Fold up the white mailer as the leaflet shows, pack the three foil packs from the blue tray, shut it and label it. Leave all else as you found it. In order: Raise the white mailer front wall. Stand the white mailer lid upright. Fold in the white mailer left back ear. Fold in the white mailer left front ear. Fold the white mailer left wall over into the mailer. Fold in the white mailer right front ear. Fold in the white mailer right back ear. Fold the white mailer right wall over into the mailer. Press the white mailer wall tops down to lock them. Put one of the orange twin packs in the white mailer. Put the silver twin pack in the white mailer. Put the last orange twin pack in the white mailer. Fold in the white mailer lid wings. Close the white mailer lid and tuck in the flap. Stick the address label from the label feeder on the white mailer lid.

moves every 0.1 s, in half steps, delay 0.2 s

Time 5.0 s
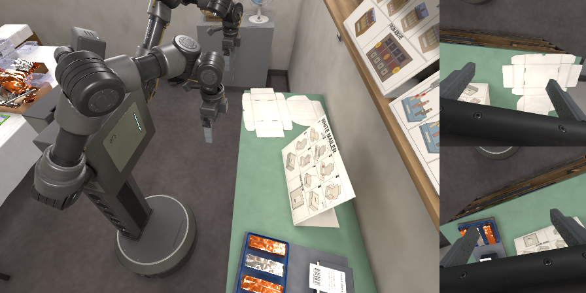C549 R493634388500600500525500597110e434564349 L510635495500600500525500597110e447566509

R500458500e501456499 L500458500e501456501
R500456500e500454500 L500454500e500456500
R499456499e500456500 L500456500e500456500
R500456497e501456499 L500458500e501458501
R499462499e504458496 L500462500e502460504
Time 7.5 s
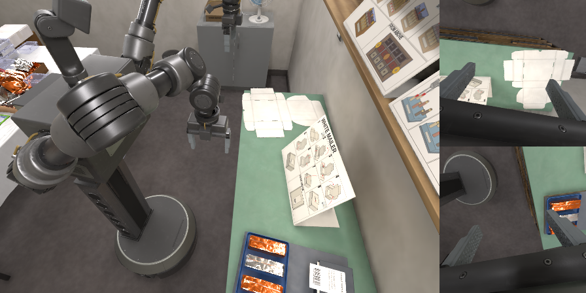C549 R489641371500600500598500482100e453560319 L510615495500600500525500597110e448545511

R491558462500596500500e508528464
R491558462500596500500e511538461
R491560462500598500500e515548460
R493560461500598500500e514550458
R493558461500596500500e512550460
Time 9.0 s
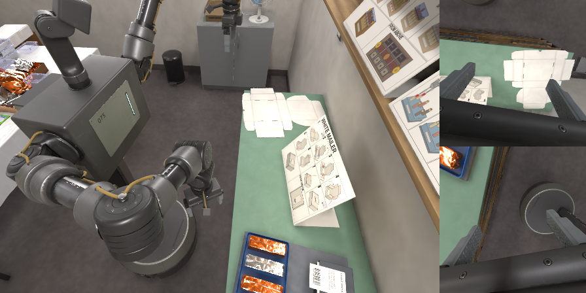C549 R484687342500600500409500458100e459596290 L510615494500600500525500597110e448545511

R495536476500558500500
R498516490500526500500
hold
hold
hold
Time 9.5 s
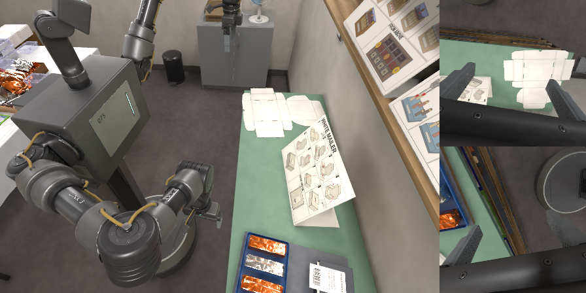C549 R482699334500600500403500525100e458606283 L510615494500600500525500597110e448545511

hold
hold
L499500501
L496502507499498499500
L494504513496496499500
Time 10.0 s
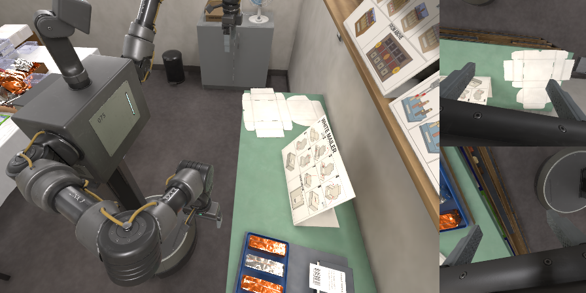C549 R482699334500600500403500525100e458606284 L510615495500600500525500597110e448545511

L491506522494496497500
L487510529491494498500
L485514535488494495500
L483520536486492495500
L480526536483492495500
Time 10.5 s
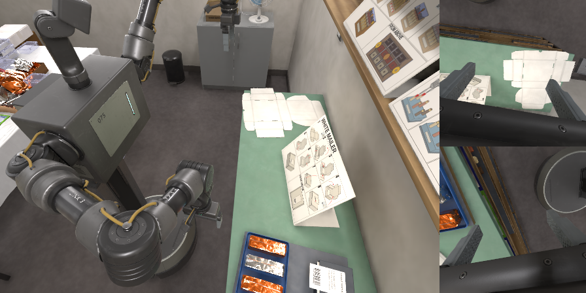C549 R482699334500600500403500525100e458606284 L508616498501600496522503597110e445547516

L479534535481492497500
L479542532480492495500
L481548526477494495500
L482556516474496496500
L486564503474498496500
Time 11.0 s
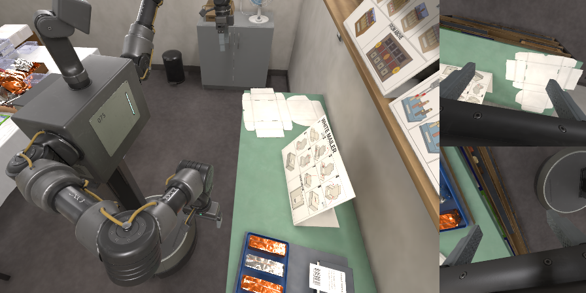C549 R482699334500600500403500525100e458606283 L503623507506598481516517597110e437559533

L492570488473500497500
L499572472471504496500
L504576455471508496500
L509584440471514496500
L512600427473518497500e542634516
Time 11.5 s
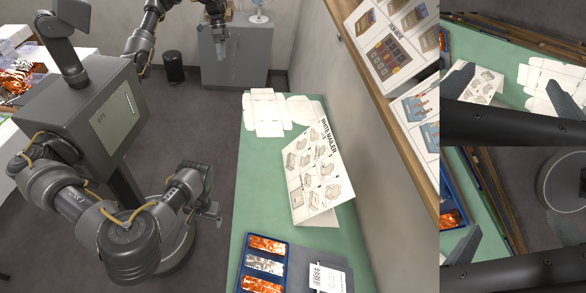C549 R482699334500600500403500525100e458606283 L501639507510591459516539591110e433585549

L516610414476524500500e561636504
L517612399482530499500e573626488
L516608385486534498500e584610471
L511596369490538496500e590596455
L505582358493542493500e602578441
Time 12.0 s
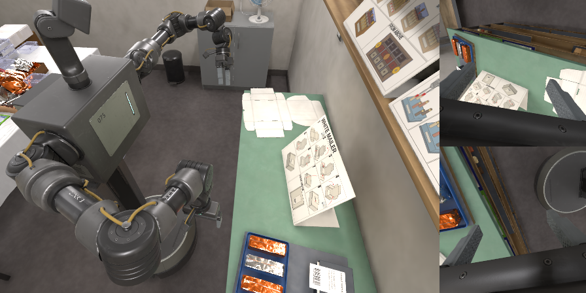C549 R482699334500600500403500525100e458606283 L503665488502579439532557575110e445618552

L497570351495546490500e604560430
L490560353501548487500e605542420
L485550359505550486500e606522410
L480540371508550483500e600508405
L478534385510550480500e592492402
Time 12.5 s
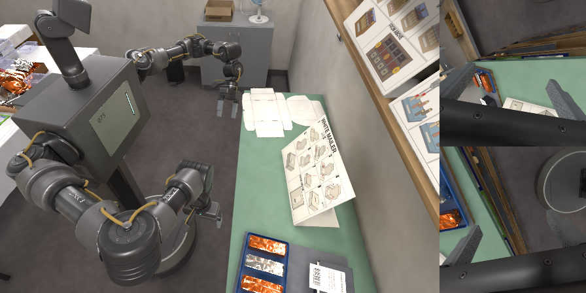C549 R482699334500600500403500525100e458606284 L504685452483576438560558554110e470637536

L475530399513550477500e587476398
L479526416517550475500e579462396
L483522433519548474500e569452398
L488520448519544474500e558442404
Re500494503 L494518462521540474500e547440407
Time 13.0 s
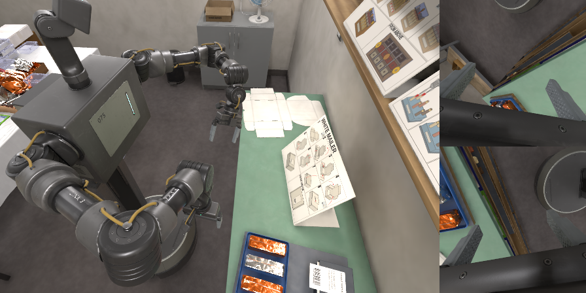C549 R482699334500600500403500525100e458606284 L499694424473586456588541526110e494634511

L499514475521538474500e538440410
Re500492503 L505510486520536475500e529440418
L511508494519532476500e518442427
L514504499520526478500e514446431
R500498500 L517502502519522479500e510450441
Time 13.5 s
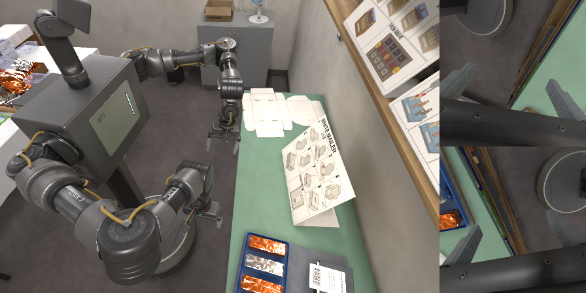C549 R482699334500600500403500525100e458605284 L497698415481596478598519499110e505619488

L517500505516520482500e505458447
L516500506512516487500e503468464
L512498505509512490500e500472470
L509496505507506493500e499478477
L503498503504504496500
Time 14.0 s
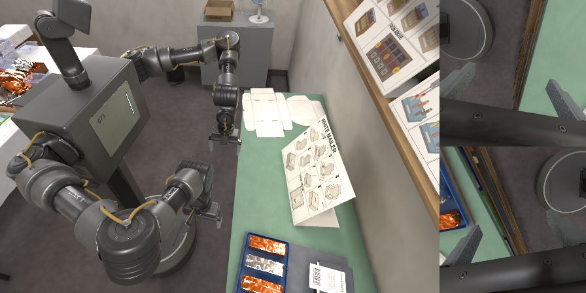C549 R482699334500600500403500525100e458605284 L502699416496600497598503479110e507608474

L501498501
hold
hold
hold
B500500501
B499500506
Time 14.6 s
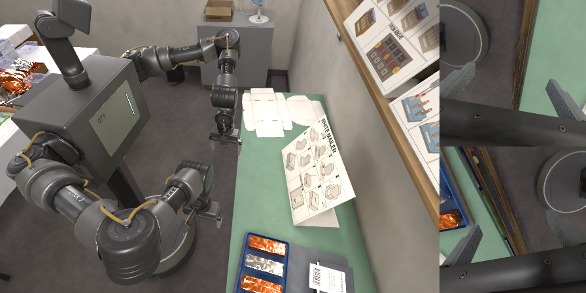C549 R482699334500600500403500525100e458605284 L503699416500600500597500475110e507605471

B497500515
B495500525
R499498504 B494500534
L499500504 B493500543
B491500550
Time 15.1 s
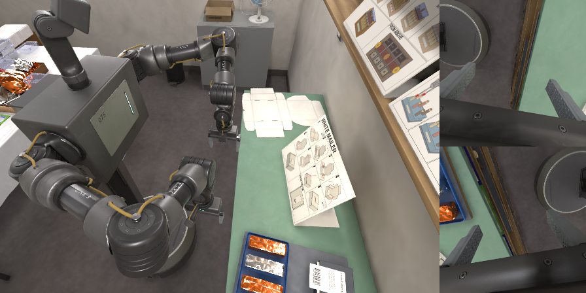C549 R484699339500600501402500520100e461605287 L501699423500600500598500480110e503605476

R501500501 L500500503 B489499558
R500500503500498500500 B488499565
B487499571
B486499574
B485499578
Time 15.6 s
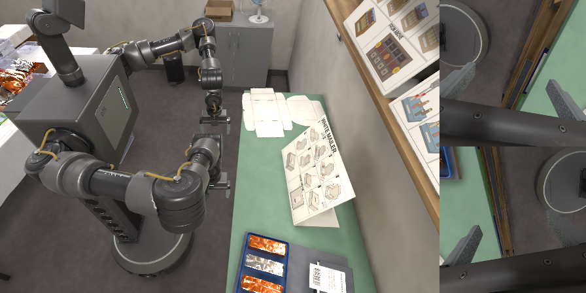C549 R490699360500600501400500502100e477605306 L491699445500600500600500498110e482605500

B485499581
B485499584
L497498500 B485499585
B484499585
B485499582
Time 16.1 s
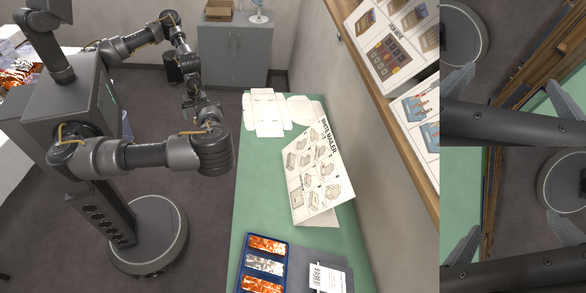C549 R489699398500600500405500470100e494605339 L464699479500600500595500530110e443605526

B485499580
B486499576
L501500499 B487499572
B488499566
B489499559
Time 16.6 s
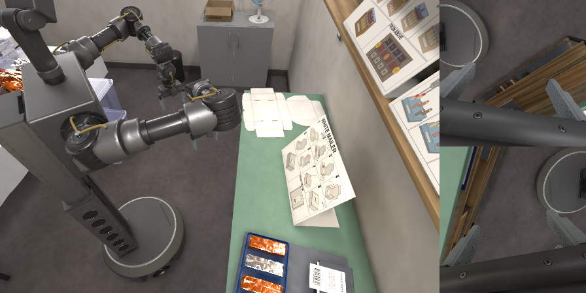C549 R480699428500600500416500446100e500605376 L434699500500600500584500554110e396605540

L501500499 B490499552
B492499544
R503500497 B493499536
B495500526
L503500500 B497500517
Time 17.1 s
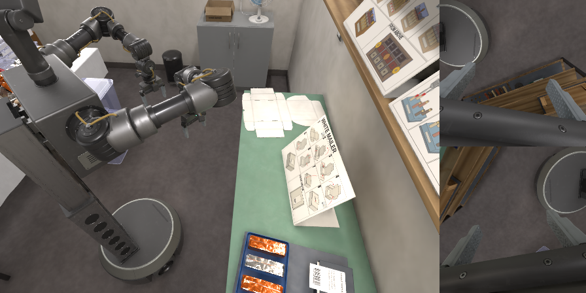C549 R466699451500600500430500428100e497605403 L405699510500600500570500571110e361605541

R503500497500502500500 L504500498 B499500509
B503500507
B512500514
B523500527
B533501540
